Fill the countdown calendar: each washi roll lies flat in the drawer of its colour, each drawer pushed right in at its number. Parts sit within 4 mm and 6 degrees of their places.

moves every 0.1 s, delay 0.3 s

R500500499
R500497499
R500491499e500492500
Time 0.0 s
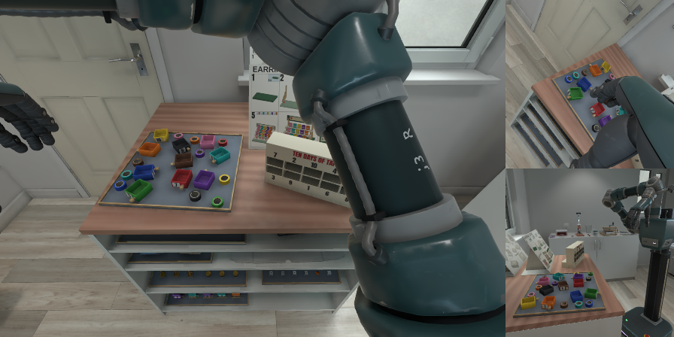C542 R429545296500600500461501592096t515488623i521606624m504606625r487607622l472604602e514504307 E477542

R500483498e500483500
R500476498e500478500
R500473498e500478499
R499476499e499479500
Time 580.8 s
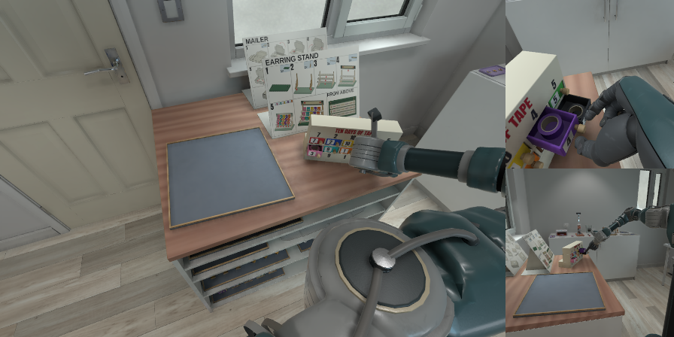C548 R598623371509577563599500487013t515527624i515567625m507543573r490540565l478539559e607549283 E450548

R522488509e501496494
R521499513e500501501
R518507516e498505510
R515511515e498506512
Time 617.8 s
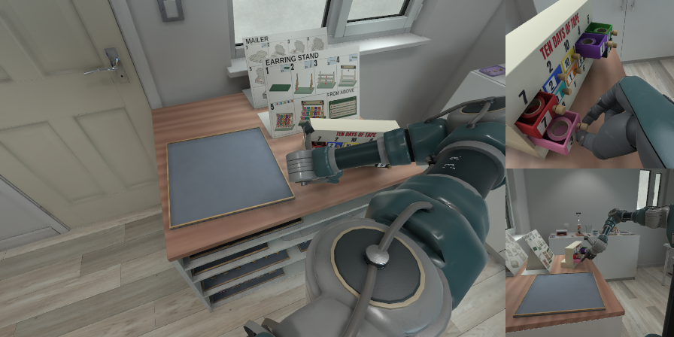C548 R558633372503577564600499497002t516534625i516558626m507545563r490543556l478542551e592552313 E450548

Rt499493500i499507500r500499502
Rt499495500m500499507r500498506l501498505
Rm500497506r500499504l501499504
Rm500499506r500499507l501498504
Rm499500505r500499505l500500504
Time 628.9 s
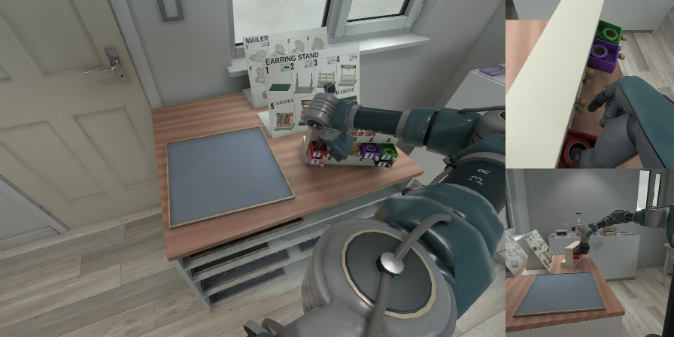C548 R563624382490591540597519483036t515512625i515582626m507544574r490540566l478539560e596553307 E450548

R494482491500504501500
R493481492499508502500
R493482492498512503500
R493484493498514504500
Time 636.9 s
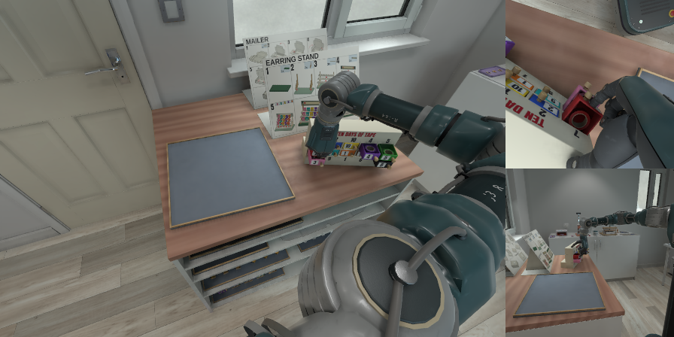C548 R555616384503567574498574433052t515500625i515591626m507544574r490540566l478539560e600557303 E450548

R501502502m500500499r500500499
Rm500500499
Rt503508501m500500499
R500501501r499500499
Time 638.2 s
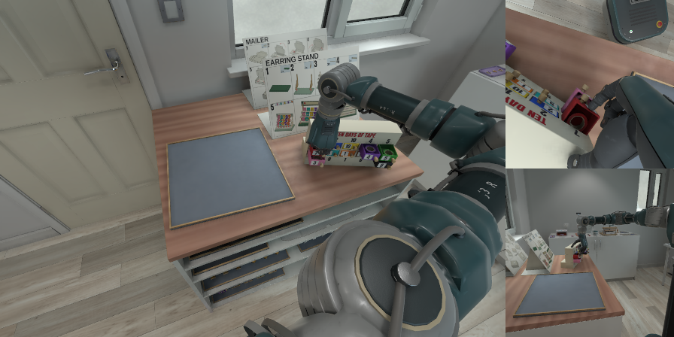C548 R555614383503575566497566425045t515505625i515585626m507544570r490540562l479540557e598557305 E450548

R499498500l500500502
R500503500501501500500r500500502l500500501
R500507500503500500500r500501501
R500510498505500500500
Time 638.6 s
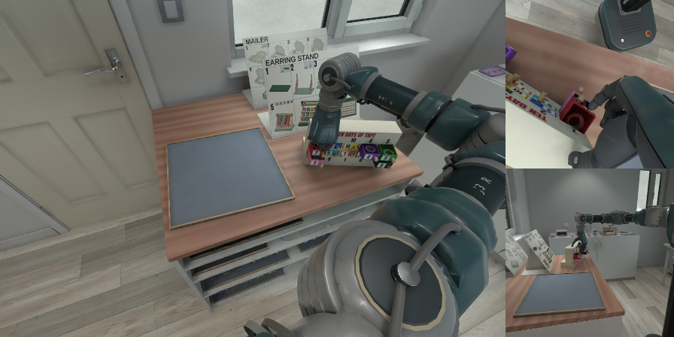C548 R555611383503579561497561421044t515506625i515587626m507544573r490540564l479539558e596557307 E450548

R499511498507500500500e505504492
R500511497509500499500e506505490
R500511498509500499500t500503500
R500509500508500500500
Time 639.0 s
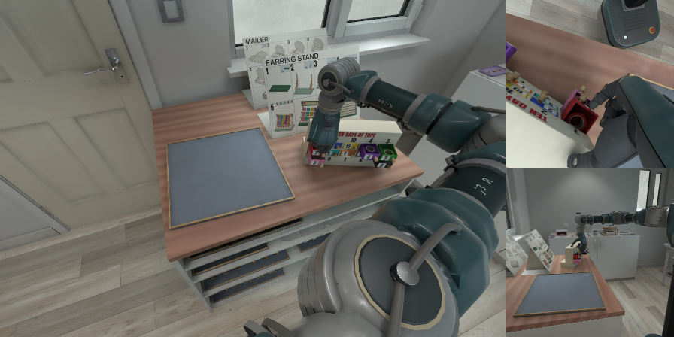C548 R555613383503577564497564423047t515505625i515588626m507544574r490540566l478539559e597557306 E450548

R500505501507500500500t500508500
R500503502506500500500t501511500
R499503502505500500500t501511500
Rt501511500
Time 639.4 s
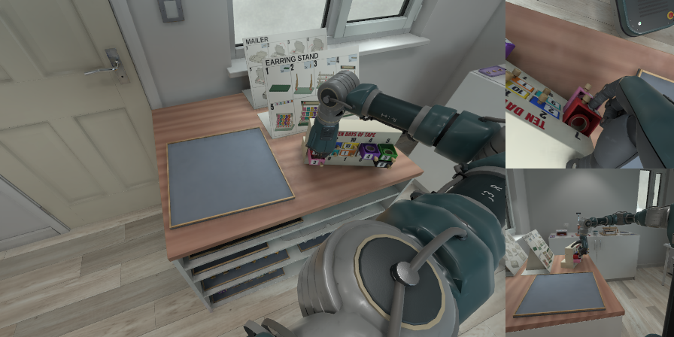C548 R555616384504568573497573432053t515498624i515588626m507544574r490540566l478539559e600558302 E450548

Rt500512501i500496500
R500502500500500499500i500495500
Rt500513501i500494500
Rt501514500
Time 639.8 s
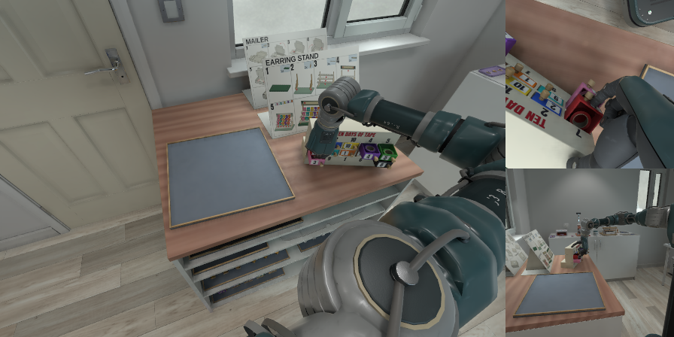C548 R555616384503562578497578438052t515501624i515592625m507544574r490540566l478539559e601558300 E450548

R499502501500500500500t501510501
R500503502502500500500t500512501i501490501m500500499r500500499l501501499
R500503502504500500500t500511501i501490501m500500498r500500498l501501498
R500504503505500500500t500511501m500500497r500500497
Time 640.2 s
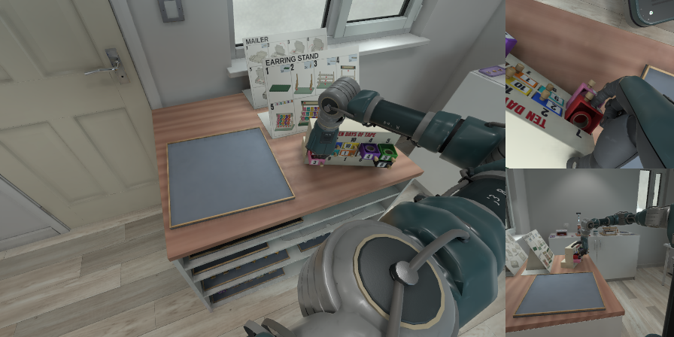C548 R555616384504562578498579438052t515501624i514592625m507544574r490540566l478539559e601558300 E450548

R500504504505500499500i501492501
Rl500500499
R499503505
hold
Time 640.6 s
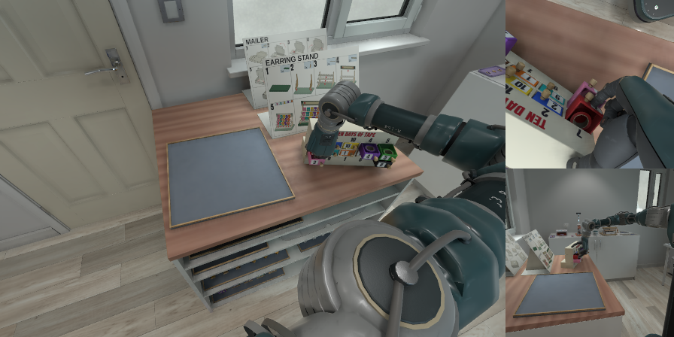C548 R555617385504558581498581442052t514500624i514590625m507544571r490540564l479540558e601558300 E450548

R500503503
hold
R500502502501500500500
Rt500512500
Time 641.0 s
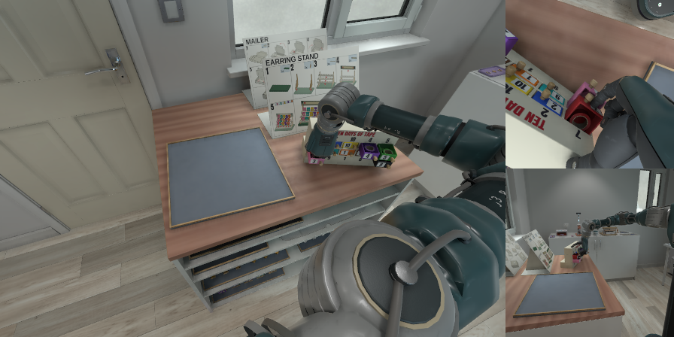C548 R555617385504557582498582443052t515500624i514589625m507544571r490540563l479540557e601558299 E450548

R500502501
hold
Rt500512501
Ri501495500
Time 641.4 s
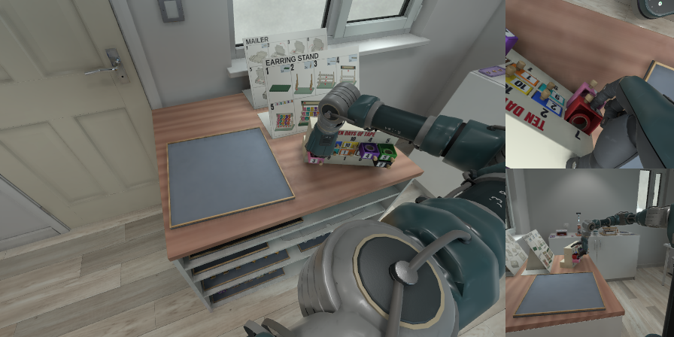C548 R555617386503557582498582443051t515500624i514588625m507544571r490540563l479540557e601558299 E450548

hold
hold
hold
hold
hold
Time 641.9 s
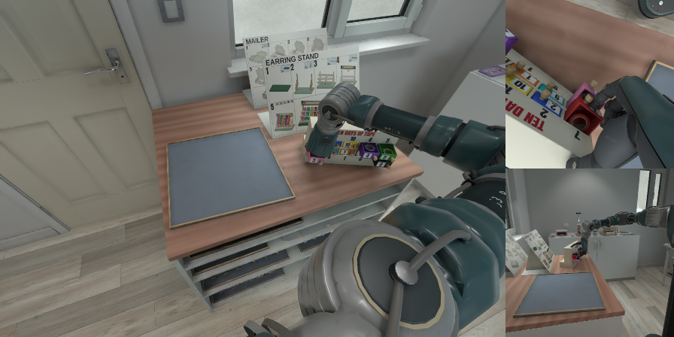C548 R555617386503556583498583444051t515500624i515587625m507544571r490540563l479540557e601558299 E450548

hold
hold
Rt499513501
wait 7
R499501497496501500500
R498498495493502500500
R498495496490502500500
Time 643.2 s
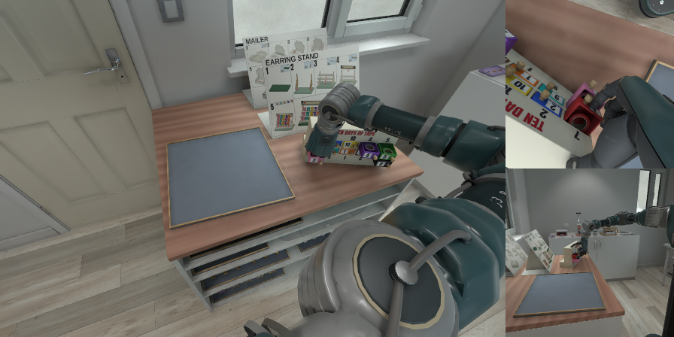C548 R555617386503556583498583444051t515500624i515587625m507544571r490540563l479540557e601558299 E450548

R499491497489501500500t500511500i500498500
R499489498489500500500
R499488497490500500500t501510500i500496500
R499487492494500500500t501502500i500503500m500500504r500500502l500500502
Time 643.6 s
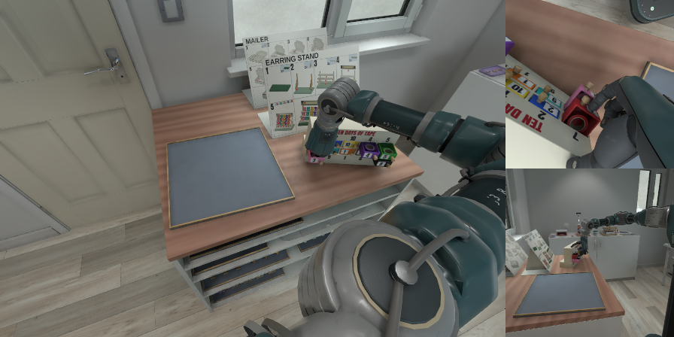C548 R555616385505562578496578438048t515501625i515583625m507544571r490540563l479540557e600557301 E450548

R499487486497499500500t500499500e502504496
R500490485498496498500r500500502
R499494488497493497500t500502500i500496500r500500502l501500501
R500499493494489495500t500508500i500490500
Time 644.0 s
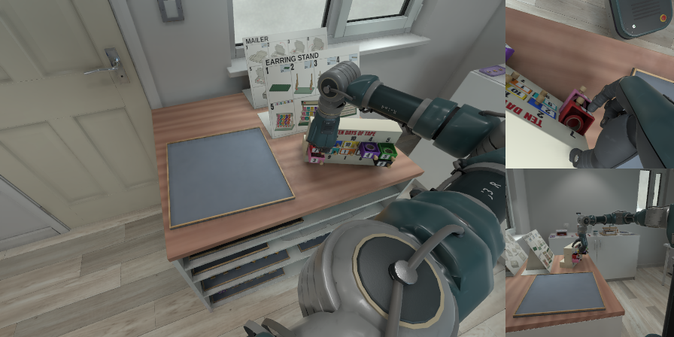C548 R555612383505572569496570428037t515511625i515582625m507544572r490540563l479540557e599557303 E450548

R501502496493486493500t500511500i500488500
R501504498493485492500t500511500i500488500
R501504498494485491500t500510500i500493500
R501503498494485491500t500508500i500495500
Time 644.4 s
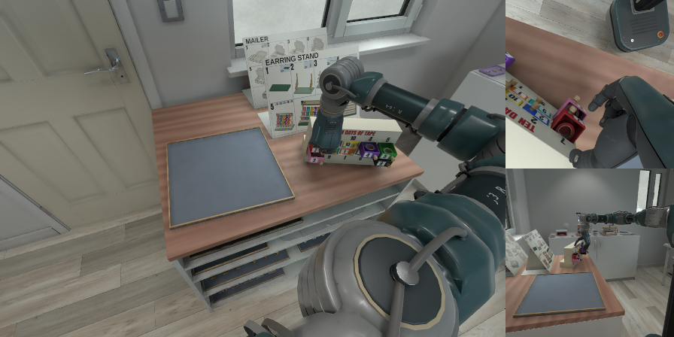C548 R555609378501575566506566425035t515512625i515580625m507544575r490540566l479539559e599557303 E450548

R500504498494485490500t500503500i500496500
R500504498495485490500t500502499i500496499
R500504498496485490500t501509497i501489497m500500498r500500498l500500499
R501504497496485489500t500503499i500497499m499500500r500500499l500499500
